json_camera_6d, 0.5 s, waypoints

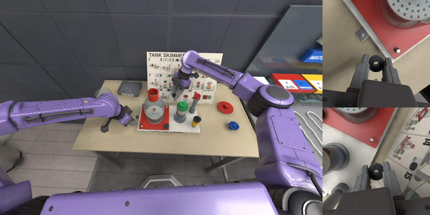R 82 -74 684, -26 70 67, -56 -67 49, 25. L -156 74 621, 24 39 89, 65 61 -45, 26. Base. Head -3 54. Camera 1386, 0 -59 -81
{"right": {"position": [0.082, -0.074, 0.684], "rotation": [-0.789, 0.250, -0.561, -0.559, -0.671, 0.487], "gripper": 0.025}, "left": {"position": [-0.156, 0.074, 0.621], "rotation": [0.720, -0.686, 0.109, 0.652, 0.612, -0.447], "gripper": 0.026}, "base": [0.000, 0.000, 0.000], "head": [-0.051, 0.943]}

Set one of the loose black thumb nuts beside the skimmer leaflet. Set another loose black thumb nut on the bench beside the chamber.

{"right": {"position": [0.217, -0.082, 0.669], "rotation": [-0.950, -0.222, -0.219, 0.054, -0.810, 0.584], "gripper": 0.000}, "left": {"position": [-0.193, 0.090, 0.661], "rotation": [0.838, -0.546, 0.007, 0.469, 0.713, -0.522], "gripper": 0.000}, "base": [0.000, 0.000, 0.000], "head": [-0.050, 0.943]}
